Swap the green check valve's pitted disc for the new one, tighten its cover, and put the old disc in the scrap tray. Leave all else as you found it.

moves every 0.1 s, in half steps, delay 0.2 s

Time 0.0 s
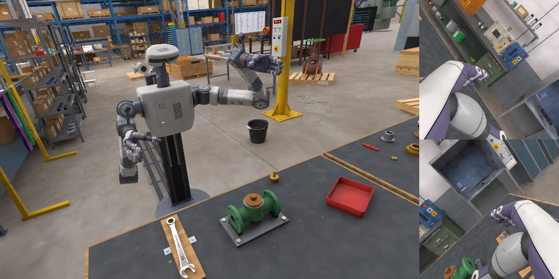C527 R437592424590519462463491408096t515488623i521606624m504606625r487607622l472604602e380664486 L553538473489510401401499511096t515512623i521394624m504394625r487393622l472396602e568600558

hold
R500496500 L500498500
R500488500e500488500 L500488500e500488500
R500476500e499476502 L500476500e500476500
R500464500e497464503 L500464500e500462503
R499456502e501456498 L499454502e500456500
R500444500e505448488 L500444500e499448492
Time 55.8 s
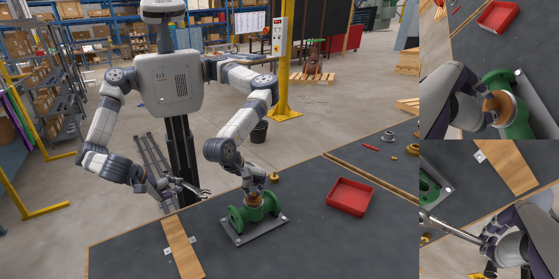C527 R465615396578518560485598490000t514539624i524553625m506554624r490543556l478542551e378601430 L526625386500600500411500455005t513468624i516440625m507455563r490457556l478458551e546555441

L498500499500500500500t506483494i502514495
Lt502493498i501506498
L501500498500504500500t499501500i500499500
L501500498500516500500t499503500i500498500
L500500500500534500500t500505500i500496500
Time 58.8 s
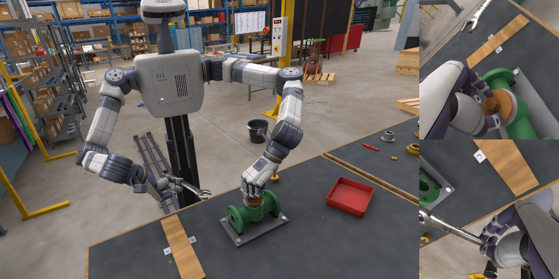C527 R466615396578518560485598490000t514539624i523553625m506554624r490543556l478542551e378601430 L526625386500600500595500531016t515475624i515432626m507457574r490459566l478461560e576556466

L499500502500616500500
L499500502500602500500
L500500500501580498500e419490443
L503500499499548497500
L503500499499522497500
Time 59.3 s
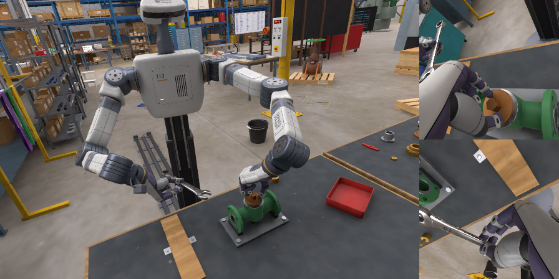C527 R465615395578518560485598490000t514539624i523553625m506554624r490543556l478542551e378601430 L525625386498600500579501439016t516475624i515432626m507457574r490459566l478461560e552559445

hold
hold
hold
hold
L501500498501488498500
L501500498501470498500
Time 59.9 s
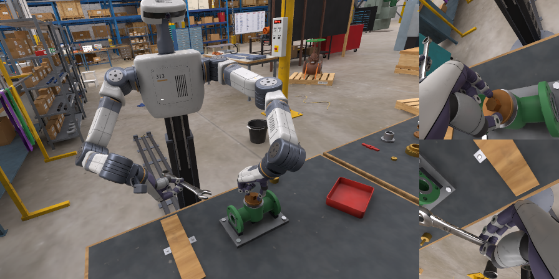C527 R466615396578518560485598490000t514539624i523553625m506554624r490543556l478542551e378601430 L525625386499600500573501432015t515475624i515432626m507457574r490459566l478461560e549558443

L502500501500446500500
L501500503498430499500e573496550
L502500501500434500500
L500500500499450502500
L498500499499472502500
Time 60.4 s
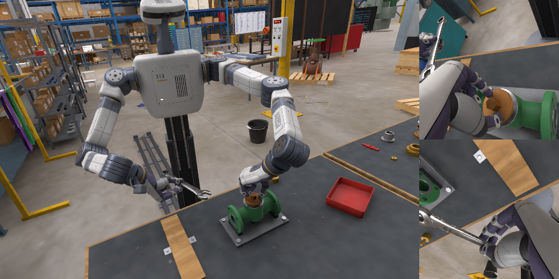C527 R465615395578518560485598490000t514539624i523553625m506554624r490543556l478542551e378601430 L526625386501600500591500458015t515475624i515432625m507457574r490459566l478461560e558559449

hold
hold
hold
hold
hold
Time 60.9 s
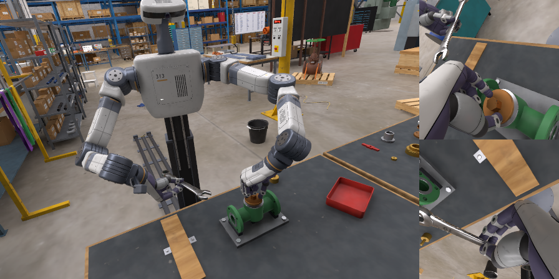C527 R465615395578518560485598490000t514539624i523553625m506554624r490543556l478542551e378601430 L526624386500600500598500480015t515475624i515432626m507457574r490459566l478461560e564558454

L500502500500498500500t500495500i500506500
hold
L502500501500496500500t500495500i500506500
L502502501t500496500i501507500
L502502501500496500500t500496500i501507500
L500502500500496500500t500500499i501504499
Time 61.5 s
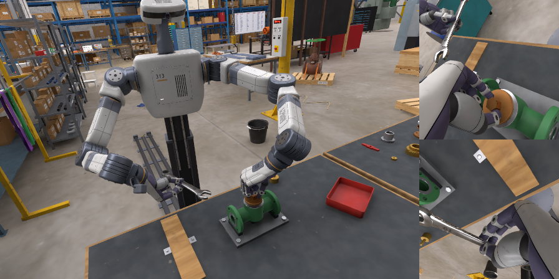C527 R465615396578518560485598490000t514539624i523553625m506554624r490543556l478542551e378601430 L526624386500600500598500482007t515469624i515437626m507457574r490459566l478461560e565558455

Lt501493498i502510497m500500499r500500499l501500499
L502502501500494500500t502486496i503516494m500500497r500500497l501500497
L502502501500478500500t502481494i503520492
L502502501501458498500m500500497r500500497l501500497e530492528
L504500500499428497500t503481494m500500497r500500497l501499497
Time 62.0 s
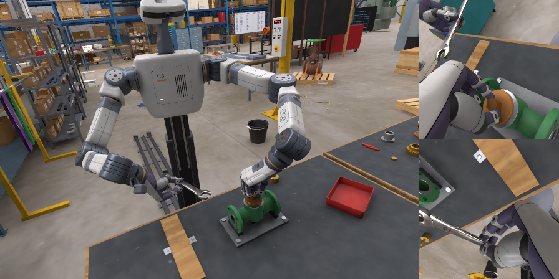C527 R465615395578518560485598490000t514539624i523553625m506554624r490543556l478542551e378601430 L525625386500600500599500490005t515468624i516440626m507457572r490459564l479461558e566559456

L503500499498404499500m500500497r500500497e559474563
L503500499497402501500m500500497r500500497l500500498
L503500499499414502500m500500497r500500497l500500498e535462540
L503502499500424500500e519446520
L503502499500430500500t505481494m500500497r500499497l500499498
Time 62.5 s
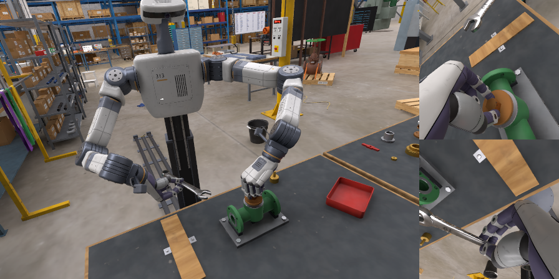C527 R465615396578518560485598490000t514539624i523553625m506554624r490543556l478542551e378601430 L525624386501600500583499556005t513468624i516440626m507456567r490460559l479461554e578552468

L503502502500436500500
L503502502500440500500e503472504
L502502501500444500500m500499498r500499499l500499499
L502502501500442500500
L502502501500432500500
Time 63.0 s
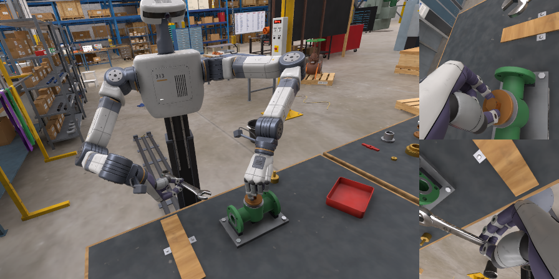C527 R465615396578518560485598490000t514539624i523553625m506554624r490543556l478542551e378602430 L525624386500600500542500591005t514468624i515440626m507456564r490459557l478459551e579543470

L502502501500422500500t505481494r499499499l500499500
L500502500500414500500
L500502500500400500500e467526456
L500502500501386498500
L500500500501378498500e435524427
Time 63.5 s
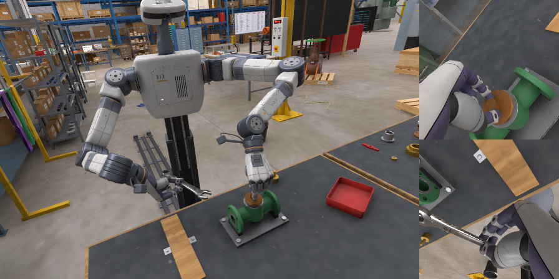C527 R466614396578518560485598490000t514539624i523553625m506554624r490543556l478542551e378601430 L526624386499600500476500597005t514468624i516440626m507455563r490457556l478458551e576548466

Rt509544472m499479486 L500500500501376498500
L498500499500374500500e419526427
L498500499500374500500
L498500499503376499500
Rm499480487 L500500500503382499500t507481494i503518494e422522452
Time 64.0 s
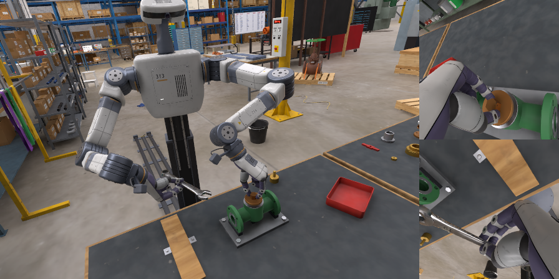C527 R465615396578518560485598490000t514539624i523553625m505554624r490543556l478542551e378601430 L526624386499600499404500527006t513468624i516440625m507455563r490457556l478458551e559555449

L497500501503402499500e436490462
L498500499502430501500e451474468
L498500499502460501500t508480493
hold
hold
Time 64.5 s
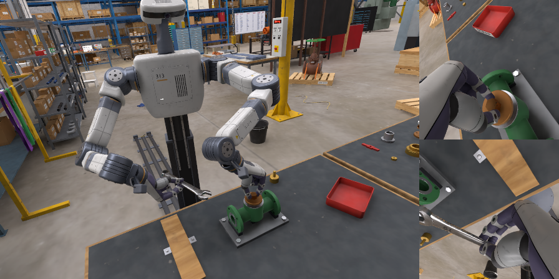C527 R465615396578518560485598490000t514539624i523553625m506554624r490543556l478542551e378601430 L526624386501600500410500456006t514468624i515440626m507455563r490457556l478458551e546555441

hold
Lt505486496i502513496
L501502498501506503500t501496499i500504499
L501502498501522503500t500501500i500499500
L501502498502542501500t500503500i499497500e520482509
L499502497502574501500t500505500i499494500m500500501r500500501
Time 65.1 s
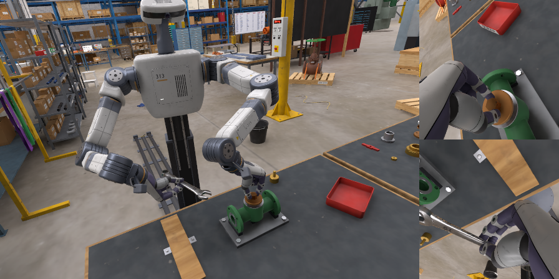C527 R465614396578518560485598490000t514539624i523553625m506554624r490543556l478542551e378601430 L526624386500600500409500458007t514469624i515439626m507455563r490457556l478458551e546554441

L498502499502602501500t501507500i500491499m500500502r500503503l500500503e556464531
L499502502501618503500t501505500i500491499m500501507r500502506l501502505
L499500502499616502500t501501500m500501505r500501504l501503506e573464550
L498500503500598500500t500499500i500499500m499500506r500500503
L498500503500574500500t500494499i500505499m499500506r500500505l500501503
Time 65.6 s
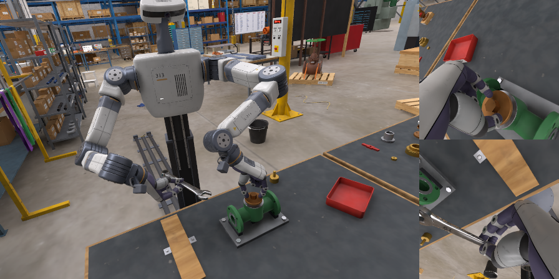C527 R465614395578518560485598490000t514539624i523553625m506554624r490543556l478542551e378601430 L526624386500600500405500531018t515476624i515429625m507456567r490460560l478459555e559546449

L497500501500542500500t500487497i501512498m500500502r500500502l501500500
Lt501482495i502517496m500500497r500499498l501499498
Lt501485496i502514497m500500497r500500497
Lt500508502i499493502m500500502r500500502l500500502
Lt500510502i499492502m500501504r500500502l500500502
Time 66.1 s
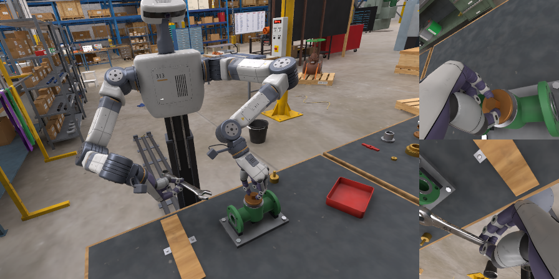C527 R465615396578518560485598490000t514539624i523553625m506554624r490543556l478542551e378601430 L525624386500600500428500569006t515468623i516438624m506456571r490460563l479461557e566545454

Lt500499500i500501500m500500503r500500503l500501502
L500500500502498501500t501486497i502513497m500500498r500500499l500500499
L500500500502496501500t502479494i503519494m500500497r500500497l501500497
L500500500500496500500i502514495m500500497
L500500500500496500500t501484495m500500497r500500497l501499498
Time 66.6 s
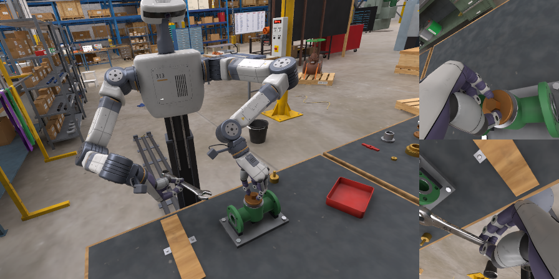C527 R466615395578518560485598490000t514539624i523553625m506554624r490543556l478542551e378601430 L526624386500600500427500568005t515468624i516438624m506457571r490460564l479461558e565545454

L500500500500496500500i501514496m500500497r500500497l500500498
L500500500500496500500m500500497l500500498
L500500500500496500500m500500497r500499497l500500498
L500500500500488500500e493498492
L502500501500476500500t503484495m500500497r500499498l500499498
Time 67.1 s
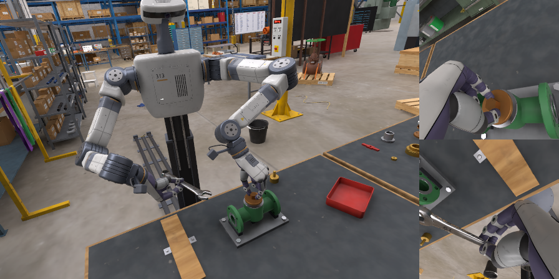C527 R465615395578518560485598490000t514539624i523553625m506554624r490543556l478542551e378601430 L525624386500600500425500566005t515468624i516439625m507457567r490460559l479460554e565545453

Rt508544472i494476487m498479487 L502500501500454500500
L500500500500426500500e453514462
L500500500500418500500m500498499r500499499l500499499
L500500500500432500500
L500500500500454500500
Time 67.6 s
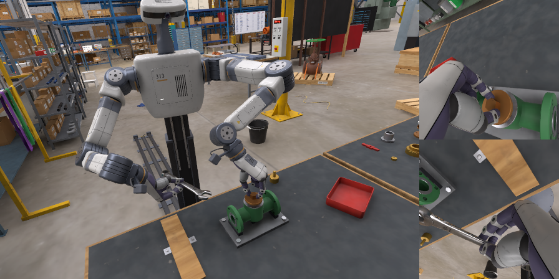C527 R466615396578518560485598490000t514539624i524553625m506554624r490543556l478542551e378602430 L526624386500600500405500532005t515468624i516439625m507457563r490459557l478459552e557547447

hold
L499500502
hold
hold
L500496500
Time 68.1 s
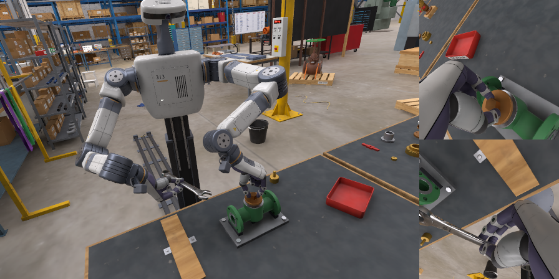C527 R466615396578518560485598490000t514539624i524553625m506554624r490543556l478542551e378602430 L526624386500600500400500506006t515468624i515439625m507455563r490458556l478458551e553549445

L500490500
L500482500
L500476500
L500470500
L500464500
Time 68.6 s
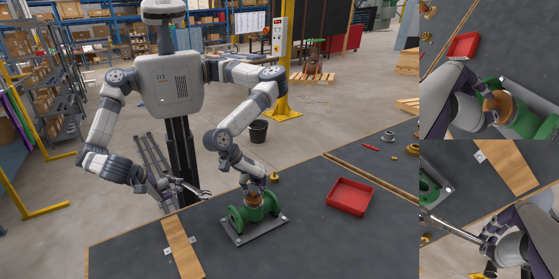C527 R466615395578518560485598490000t514539624i524553625m506554624r490543556l478542551e378602430 L526622386500600500400500506006t515467624i515439625m507455563r490458556l478458551e554548445

L498456503500504500500
L495456509501510498500
L491470520500524500500e518474512
L487486532500536500500e526476519
L483498543500548500500e534482526
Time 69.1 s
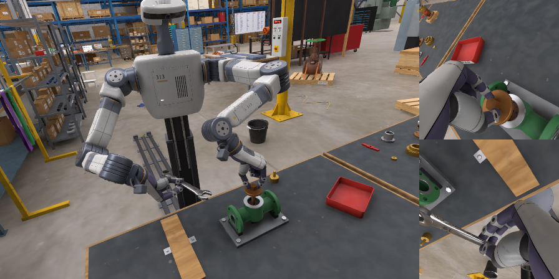C527 R466615395578518560485598490000t514539624i524553625m506554624r490543556l478542551e378602430 L525614386500600500400500509006t515467624i515439625m507455563r490458556l478458551e556544446

L477502549500556500500e539486533
Re498502499 L476504551502562501500e541488537
L474510554502564501500e542494540
L473514556500562500500e540496539
L474526559500558500500t501485495i503515494r499499499e533506535
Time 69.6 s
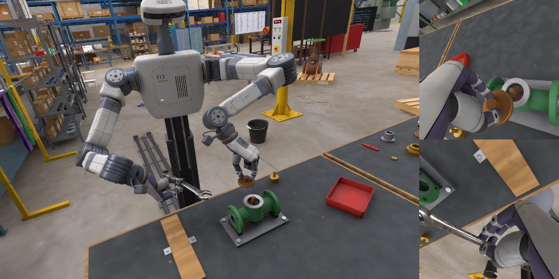C527 R466615395578518560485598490000t514539624i524553625m506554624r490543556l478542551e378601430 L520614398500600500415500553006t515467624i515439625m507455563r490458556l478458551e566539455

L475534553500552500500e528510527
Re501494503 L480548544500546500500e521518523
L486558529500536500500e514526512
L493564517502526501500e507530508
L497558505499516502500e501530503
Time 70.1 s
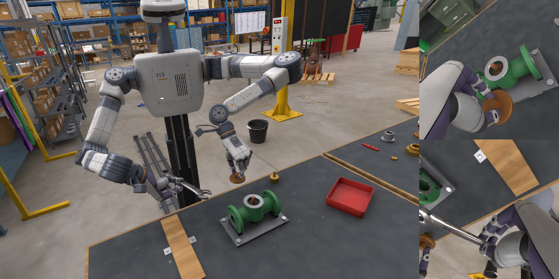C527 R466615396578518560485598490000t514539624i524553625m506554624r490543556l478542551e378601430 L514623410501600500448501585006t515467624i516439625m507455563r489457556l478458551e572543461

L501560503500510500500e500532500
L500554500500506500500e496528495
L500548500500504500500
L499544502500504500500
L500538500
